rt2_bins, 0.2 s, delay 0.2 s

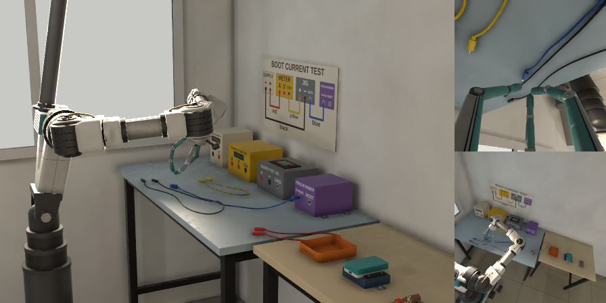R 509 112 77, -42 33 -84, -84 -48 23, 16, tips 0 -26 199, 7 4 199, -8 4 200. Base. Camera -211 -2166 695, 37 90 -22, 93 -38 0

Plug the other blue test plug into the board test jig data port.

0 128 128 128 128 128 128 231 128 128 128 128 128 128 128 128 128 128 128 128
